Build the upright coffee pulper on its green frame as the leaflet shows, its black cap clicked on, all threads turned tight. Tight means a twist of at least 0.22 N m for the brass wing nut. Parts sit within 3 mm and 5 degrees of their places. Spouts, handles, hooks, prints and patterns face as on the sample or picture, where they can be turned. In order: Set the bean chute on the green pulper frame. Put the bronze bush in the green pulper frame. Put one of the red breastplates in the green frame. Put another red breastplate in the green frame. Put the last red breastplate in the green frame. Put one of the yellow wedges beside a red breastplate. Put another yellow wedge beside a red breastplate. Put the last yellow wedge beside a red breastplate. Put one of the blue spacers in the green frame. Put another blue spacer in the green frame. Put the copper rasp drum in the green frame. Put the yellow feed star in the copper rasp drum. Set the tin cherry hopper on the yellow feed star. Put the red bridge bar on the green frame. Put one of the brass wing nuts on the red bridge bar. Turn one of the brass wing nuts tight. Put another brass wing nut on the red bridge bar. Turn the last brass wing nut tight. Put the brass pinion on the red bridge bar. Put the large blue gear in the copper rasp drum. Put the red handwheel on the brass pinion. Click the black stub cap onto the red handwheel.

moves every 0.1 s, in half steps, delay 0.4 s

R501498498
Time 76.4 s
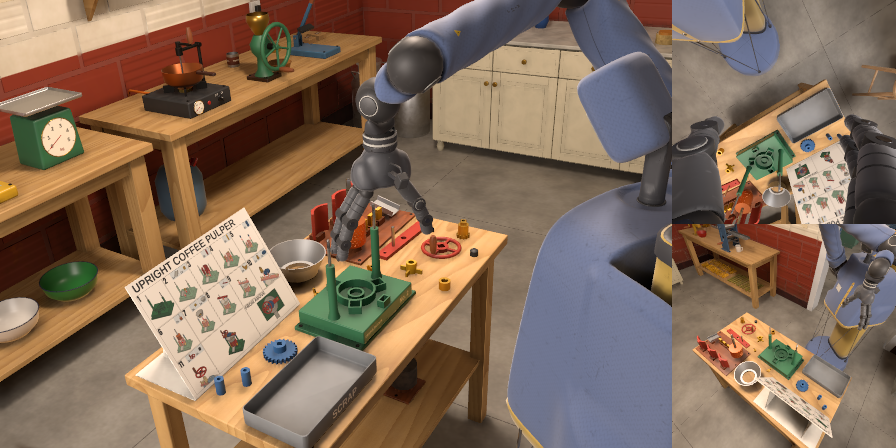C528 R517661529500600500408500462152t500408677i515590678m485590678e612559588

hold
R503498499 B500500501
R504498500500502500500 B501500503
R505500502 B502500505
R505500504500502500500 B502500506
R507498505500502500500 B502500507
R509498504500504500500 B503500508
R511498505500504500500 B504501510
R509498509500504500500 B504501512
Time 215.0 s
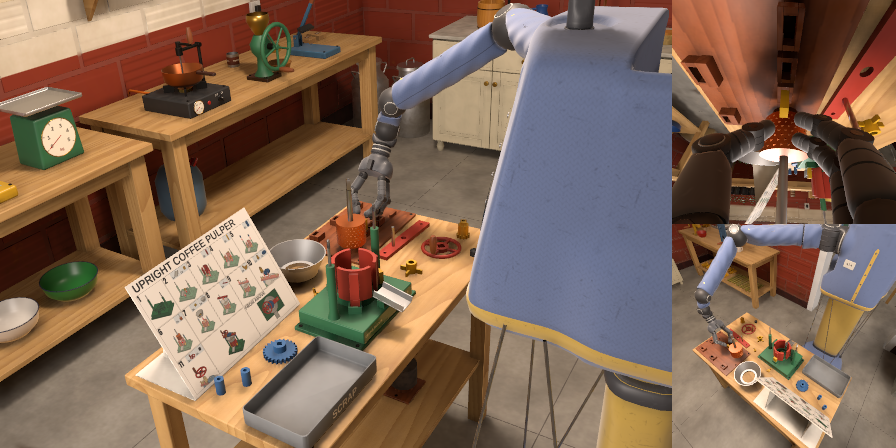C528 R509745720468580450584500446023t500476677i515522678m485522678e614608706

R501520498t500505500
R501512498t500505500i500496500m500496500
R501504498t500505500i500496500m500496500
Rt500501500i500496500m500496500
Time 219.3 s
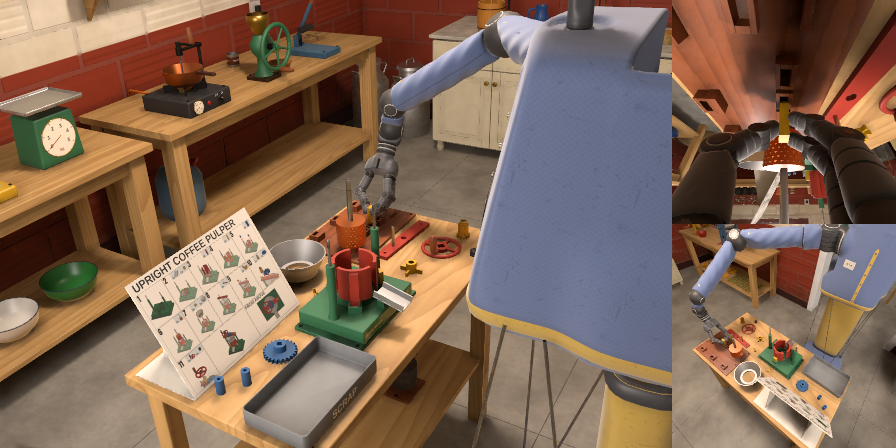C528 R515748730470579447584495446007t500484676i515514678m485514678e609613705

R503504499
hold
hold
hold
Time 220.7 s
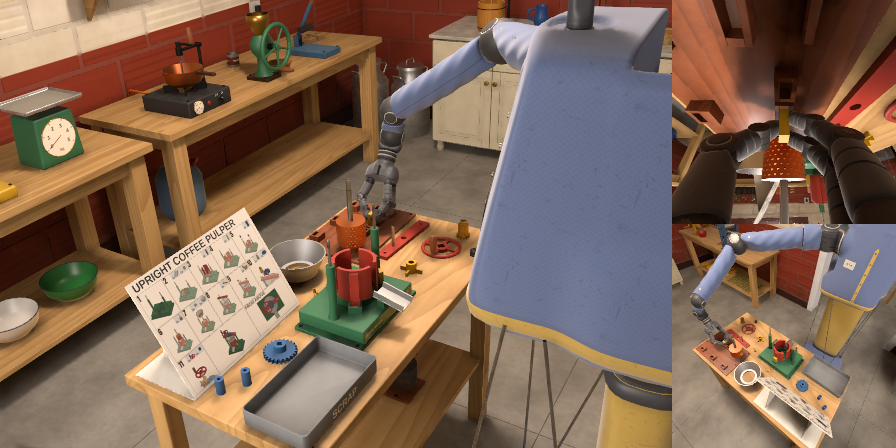C528 R515754730470578446584495446007t500484676i515514678m485514678e606617705

hold
R501498498t500505498i500495498m500495498
Rt500499500i500499500m500499500
Rt500498500i500502500m500502500
Rt500497500i500503500m500503500
Rt500497500i500504500m500504500
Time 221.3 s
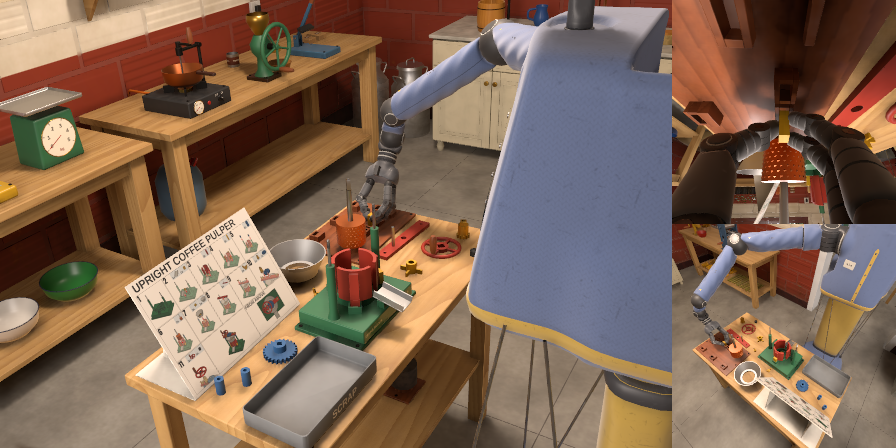C528 R515755730469578446584495446007t500484676i515514678m485514678e606617705

Rt500493500i500508500m500508500
Rt500488500i500513500m500512500
Rt500490500i500511500
hold
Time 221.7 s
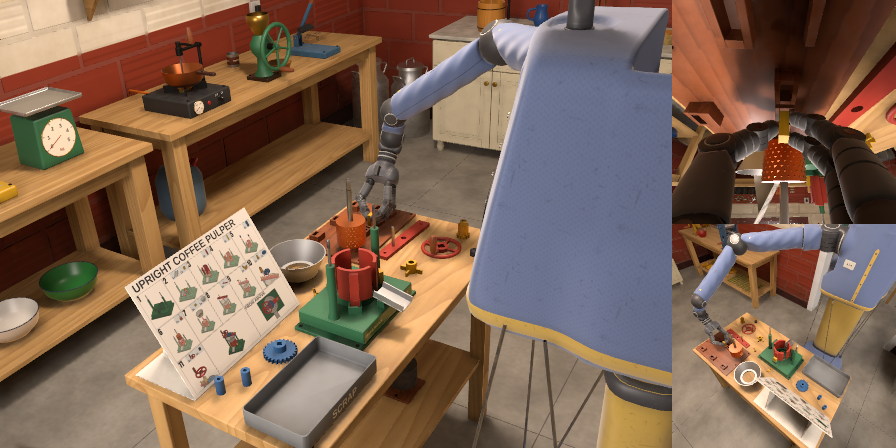C528 R515755730469578446584495446011t500482677i515515678m485516678e606617705

Rm500503500
hold
hold
hold
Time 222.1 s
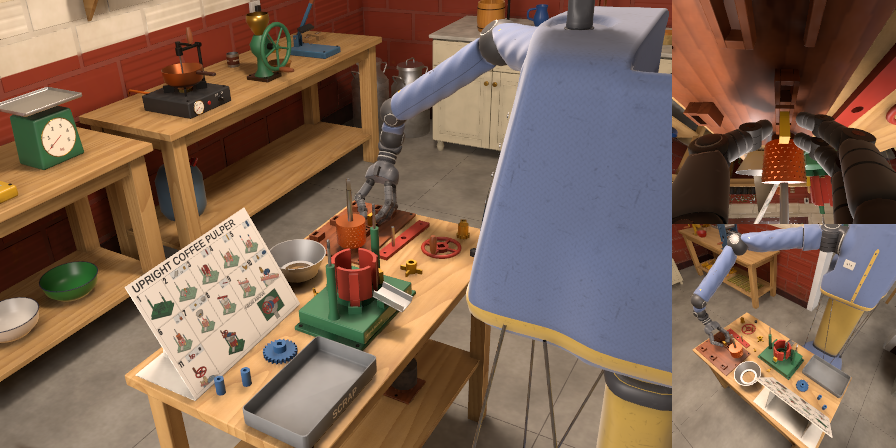C528 R515755730469578446584495446033t500471677i515527678m485526678e606617705

hold
R502494496
R502490496
R502488496504496502500
R500488496510488507500
R501488494519478511500
R501488492527468514500e506482501
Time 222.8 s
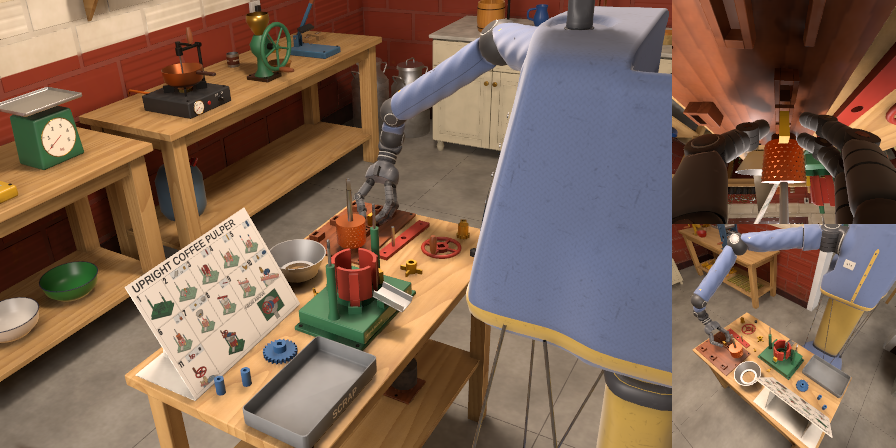C528 R515755730469578446584495446037t500469677i515529678m485529678e606617705

R502488490533458515500e506482501
R500490489537452514500e508490501
R500490491538448513500e505486498
R502494490538448513500e508490501
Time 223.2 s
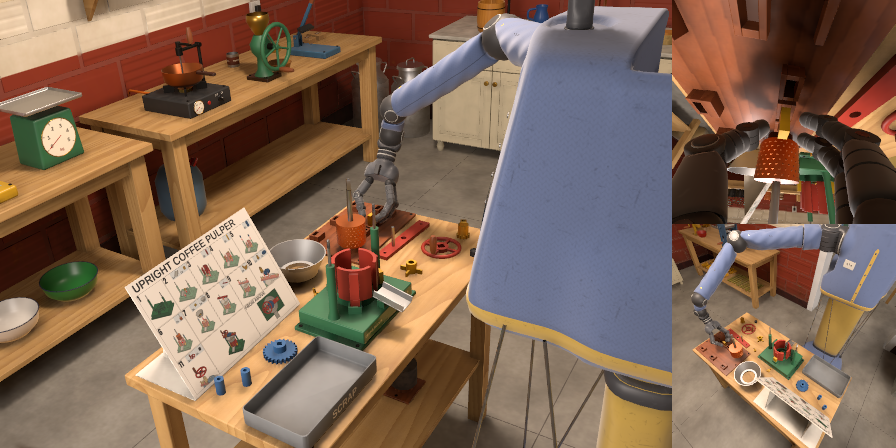C528 R515753730471582450589505456038t500469677i515529678m485529678e608614705

R500496489537446510500e499490502
R502498490536446507500e497494501
R498500490533448504500e492500499
R501502492530452502500
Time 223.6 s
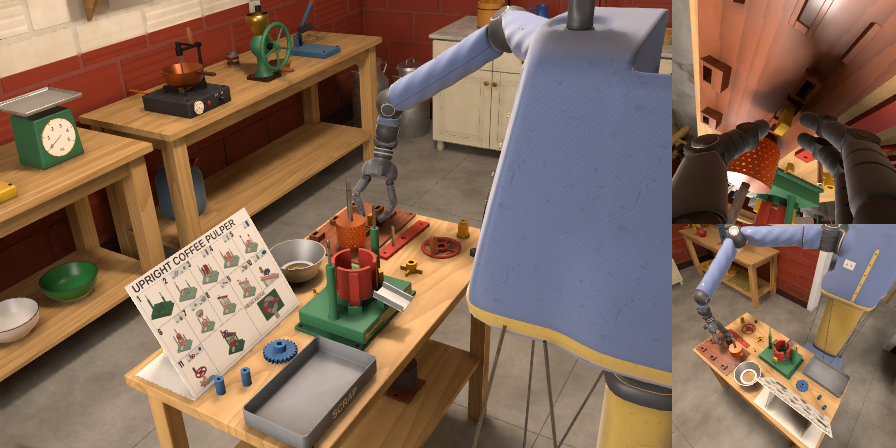C528 R515752729477590464597522493038t500469677i515529678m485529678e612609706

R500504491524458500500
R501502492518466499500e487506499
R501500494513476499500e494514499
R504500495509486500500
